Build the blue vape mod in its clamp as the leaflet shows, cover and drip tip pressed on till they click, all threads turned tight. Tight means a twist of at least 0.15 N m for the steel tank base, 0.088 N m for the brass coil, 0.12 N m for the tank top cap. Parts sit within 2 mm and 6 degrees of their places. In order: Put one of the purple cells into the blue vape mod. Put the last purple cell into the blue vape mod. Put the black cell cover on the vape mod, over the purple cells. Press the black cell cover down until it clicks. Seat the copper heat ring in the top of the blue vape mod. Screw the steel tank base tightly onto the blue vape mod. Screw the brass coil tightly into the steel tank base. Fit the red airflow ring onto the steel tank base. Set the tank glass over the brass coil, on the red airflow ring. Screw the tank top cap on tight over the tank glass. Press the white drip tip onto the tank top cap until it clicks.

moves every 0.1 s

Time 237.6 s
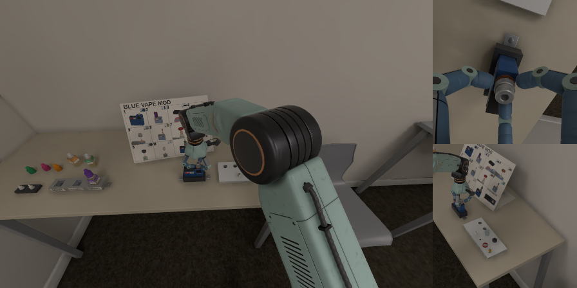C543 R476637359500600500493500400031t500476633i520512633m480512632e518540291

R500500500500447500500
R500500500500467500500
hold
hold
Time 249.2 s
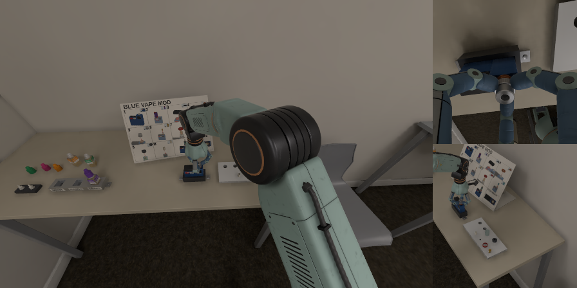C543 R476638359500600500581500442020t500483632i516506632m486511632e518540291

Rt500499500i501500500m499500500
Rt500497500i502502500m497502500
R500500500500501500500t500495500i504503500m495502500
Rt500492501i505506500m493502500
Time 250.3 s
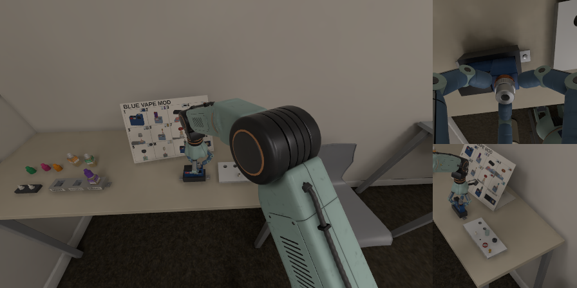C543 R476638359500600500581500441035t500474633i522513632m478513632e518540291

R501489500500498500500
R504478500502494500500
R518475499507482501500
R535479499512469501500
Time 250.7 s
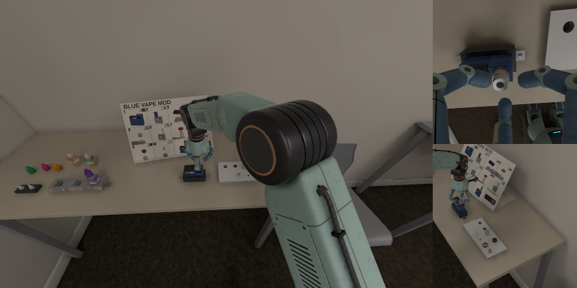C543 R480631359499600505588503453035t500474633i522513632m478513632e522534287

R544489499518461499500
R545499499522457496500
R543505498522455492500
R541507499520455489500
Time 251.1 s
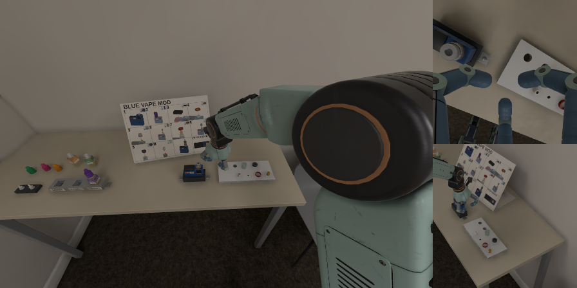C543 R496628360493595529600505507035t500474633i522513632m478513632e534521274

R539507500516456486500
R538507500513456482500
R536507500509457480500
R535506501505459480500
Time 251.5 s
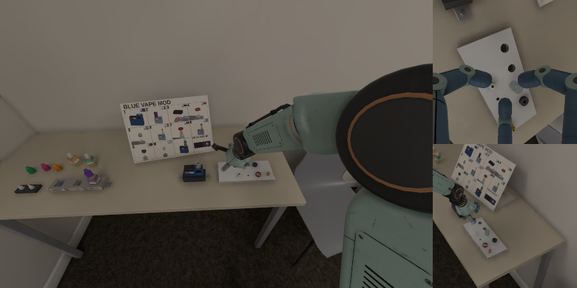C543 R513631360489589545572476565035t500474633i522513632m478513632e541518270

R535506502502460480500
R532505502500462481500
R533505501496461481500
R536506502491458481500
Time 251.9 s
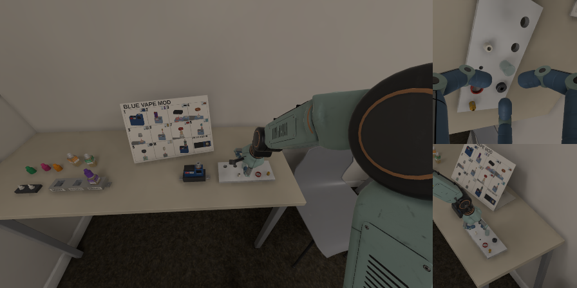C543 R530634361490592539506462592035t500474633i522513632m478513632e545518272

R538507503487456481500
R540509504484455484500
R540513503483457487500
R541519503484459490500
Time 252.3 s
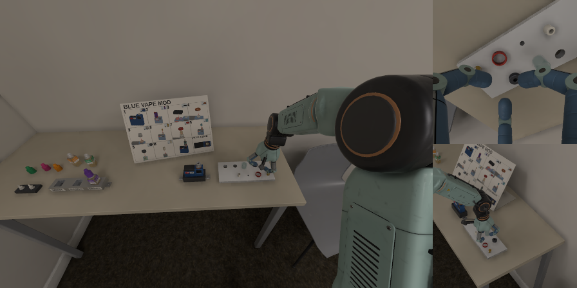C543 R548638361496599512439488578035t500474633i522513632m478513632e550525283

R534522502488465494500
R520522501494477497500
R508516500498487498500
R502507499500495499500
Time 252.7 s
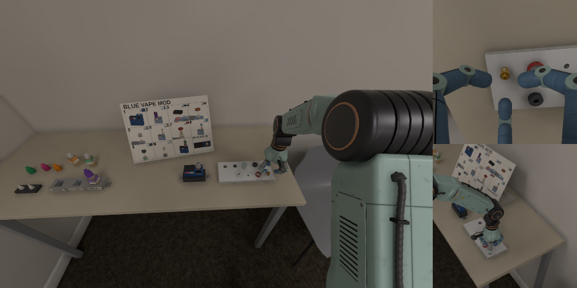C543 R558647361500600499414500550035t500474633i522513632m478513632e553533292

hold
hold
R499500501500500500500
hold
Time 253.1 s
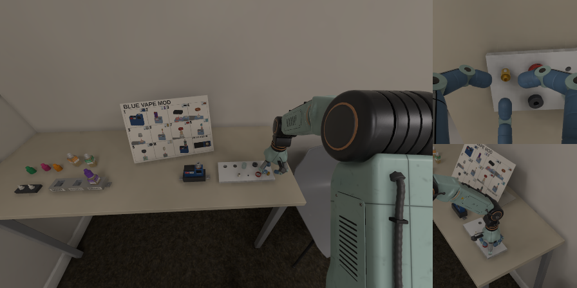C543 R558647361500600500413500550035t500474633i522513632m478513632e553533292

R500500500
R500502500t500505500i496498500m504497500
R500506500
R500511500t500505500
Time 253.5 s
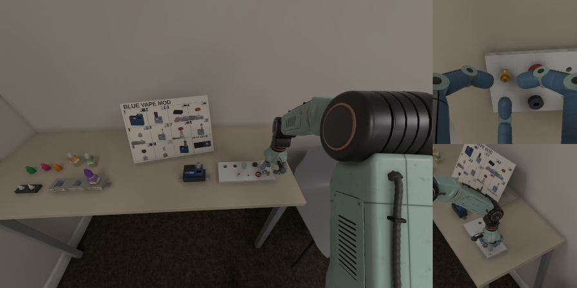C543 R558649361500600500413500550030t500478633i520512632m481511633e553534293

R500514500t500500499m502499499
R500514500t500504497i493496496m507496496
R500511500t500500499i498499499m503499499
R500507500t500505497i492495495m508495495
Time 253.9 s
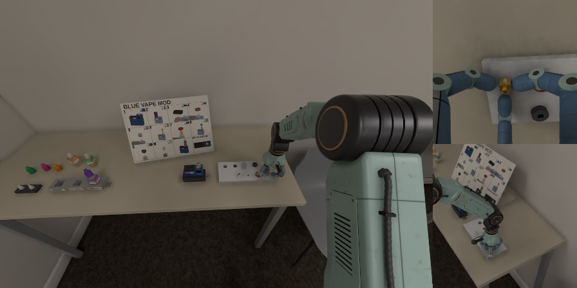C543 R558654361500600500413500550020t500481631i515509630m486508630e553536295

Rt500500501i499500501m500500501
Rt500499502i502501503m497502503
Rm495503504
hold
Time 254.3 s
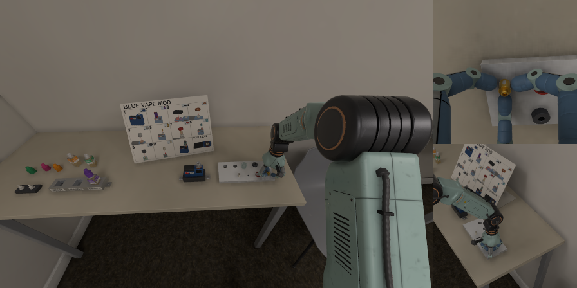C543 R558655361500600500413500550020t500481632i515509631m486508631e553537295

Rt500505500i496498500m504498500
Rt500506500
hold
Rt500504500i496497500m504497500
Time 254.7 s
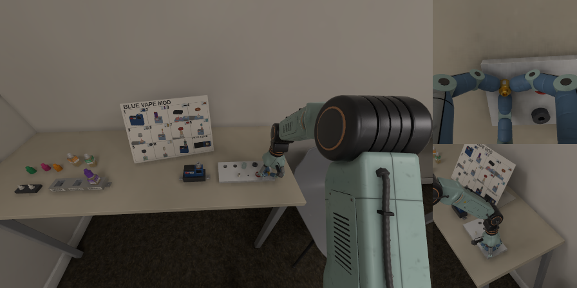C543 R558655361500600500413500550013t500485633i513508632m488507632e553537295

Rt500504500i496497500m504498500
Rt500499500i500499500m500499500
Rt500504496i494496495m506497495
Rt500509493i488493490m512493490
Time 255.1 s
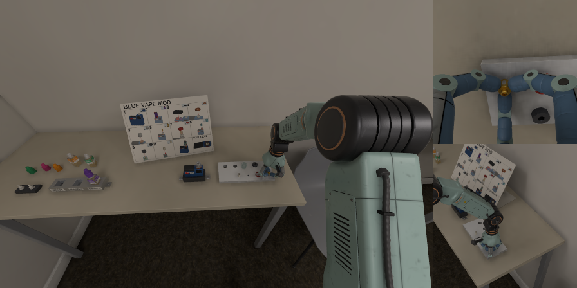C543 R558655361500600500413500550010t500486632i511506632m489506632e553536295

Rt500513490i483491485m516491485
Rt500512492i484491487m515491488
hold
Rt500511493
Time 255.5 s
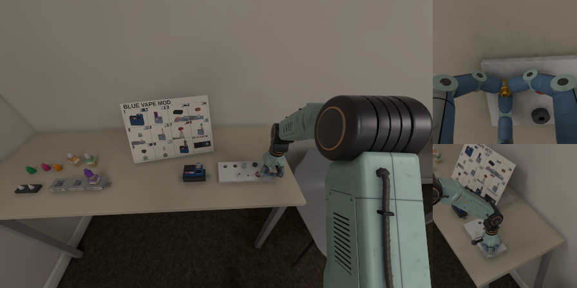C543 R558655361500600500413500550009t500487631i511506632m491506631e553537295

hold
Ri483492487
hold
R498495500500498500500
R495486499500495500500
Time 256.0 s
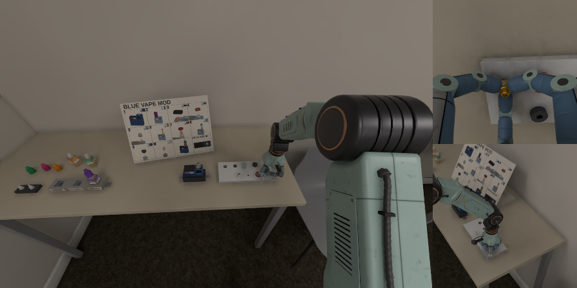C543 R557653361500600500412500548009t500487632i511506632m491506631e553536295

R485479499500489500500
R468477499500478500500
R455477500500467500500
R450480499500460501500
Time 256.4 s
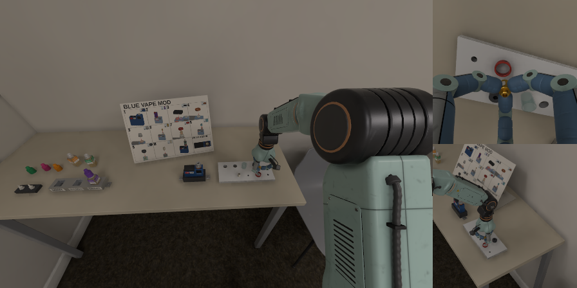C543 R542643361500600500401500510009t500487632i511506632m491506631e547531290

R449483499500456501500
R450485499500454500500
R452486499499453500500
R454487499499453501500
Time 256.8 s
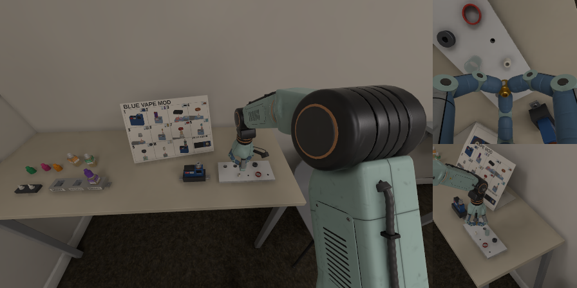C543 R520637360501600500418500443009t500487632i511506632m491506631e539530288

R454488499500453501500
R453487499500454501500
R451486499500454501500
R449486500500454501500
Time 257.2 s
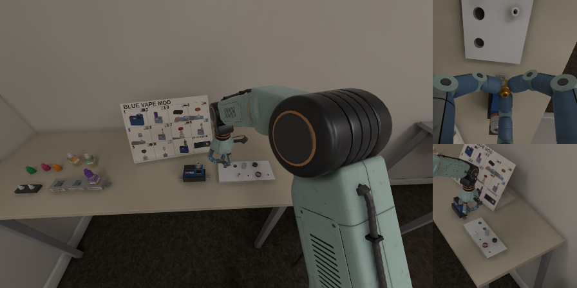C543 R499631359500600500474500403009t500487632i511506632m491506631e531531287

R449487499500456501500i483493486m514490487
R449490499500462501500
R457496499500471500500
R471503500500481500500
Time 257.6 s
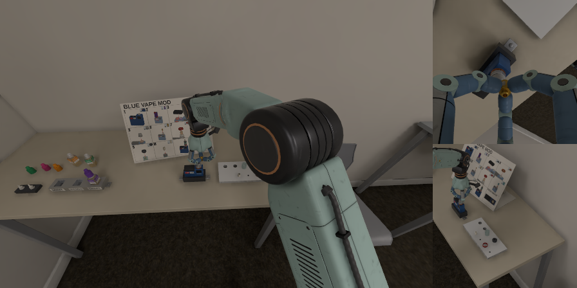C543 R479627359501600500527500404009t500488632i511506632m490506631e521535288

R484507500500490501500
hold
hold
hold
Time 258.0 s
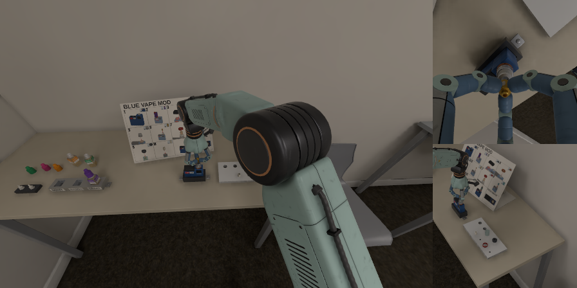C543 R476629359500600500532500405009t500488632i511506632m490506631e519537289

R500500500
hold
R500501500
R499503499
R499504499
R500505500
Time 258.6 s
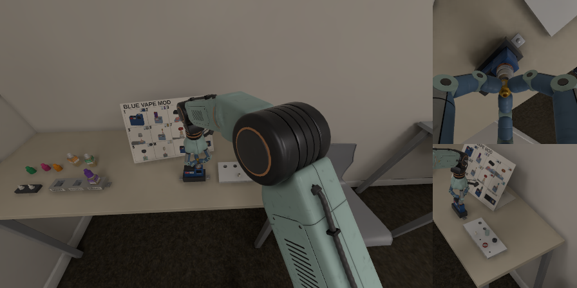C543 R476630358500600500532500405009t500488632i511506632m490506631e519538289

R500504501
R500503500
R500500500
hold
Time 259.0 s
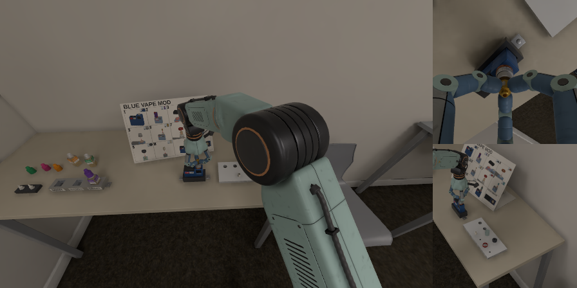C543 R476631359500600500532500405009t500488632i511506632m490506631e519538289

hold
Rt500510493i482494486m513489487
hold
hold
R500500500500508500500
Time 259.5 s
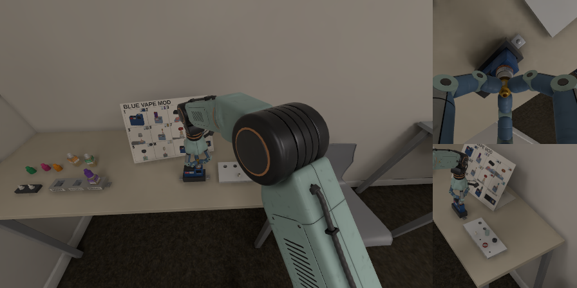C543 R476631359500600500532500405009t500487632i511506632m490506631e519538289

R500500500500518500500
R500500500500528500500
R500500500500536500500
R500500500500545500500
